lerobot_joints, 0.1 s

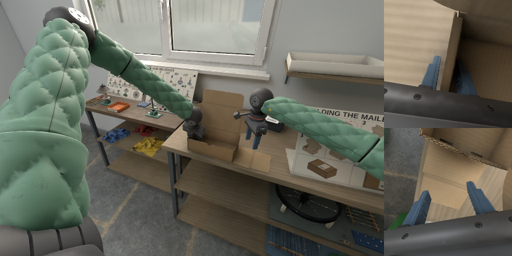R joints 82 6 -80 80 -100 97 119, 801 201 867, 0 0 -100, 73 69 0, 63. L joints -48 131 16 110 69 -42 71, 774 500 784, 38 22 -90, 15 -97 -18, 27. Torso joints 544. Base. Camera 136 57 1326, 69 50 -52, 58 -81 0
{"right_j1.pos": 82.2, "right_j2.pos": 6.3, "right_j3.pos": -80.5, "right_j4.pos": 80.3, "right_j5.pos": -99.8, "right_j6.pos": 96.6, "right_j7.pos": 119.5, "right_grip.pos": 58, "left_j1.pos": -47.8, "left_j2.pos": 131.4, "left_j3.pos": 16.3, "left_j4.pos": 110.0, "left_j5.pos": 69.4, "left_j6.pos": -41.9, "left_j7.pos": 71.2, "left_grip.pos": 24, "t1.pos": 544.5, "forward.pos": 0.0, "left.pos": 0.0, "turn_left.pos": 0.0}

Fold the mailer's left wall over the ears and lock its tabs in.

{"right_j1.pos": 82.6, "right_j2.pos": 8.1, "right_j3.pos": -82.0, "right_j4.pos": 81.6, "right_j5.pos": -99.3, "right_j6.pos": 95.4, "right_j7.pos": 95.8, "right_grip.pos": 58, "left_j1.pos": -48.6, "left_j2.pos": 131.1, "left_j3.pos": 16.3, "left_j4.pos": 109.7, "left_j5.pos": 67.9, "left_j6.pos": -41.4, "left_j7.pos": 72.1, "left_grip.pos": 24, "t1.pos": 544.7, "forward.pos": 0.0, "left.pos": -0.1, "turn_left.pos": 0.0}
